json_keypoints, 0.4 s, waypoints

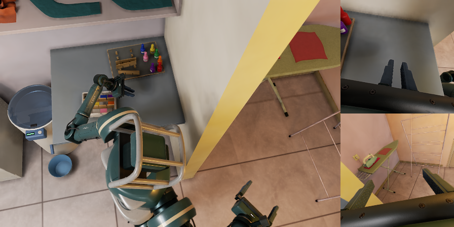R 353 -315 485, 91 24 -33, 24 -97 -5, 110. L 225 477 107, 64 -33 -69, -47 -89 0, 17. Base. Camera -42 -220 1433, 27 33 -91, 85 -52 6
{"right": {"points": [243.3, -344.3, 524.8, 337.1, -252.2, 488.2, 368.2, -378.3, 481.6]}, "left": {"points": [148.0, 517.3, 190.1, 216.0, 460.9, 106.8, 233.3, 493.7, 107.0]}, "base": [0.0, 0.0, 0.000]}

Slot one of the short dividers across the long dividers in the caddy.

{"right": {"points": [243.6, -344.4, 524.7, 337.5, -252.4, 488.1, 368.5, -378.4, 481.5]}, "left": {"points": [212.0, 665.9, 183.9, 261.3, 615.5, 85.1, 279.9, 647.6, 85.0]}, "base": [-0.2, 0.3, 0.000]}
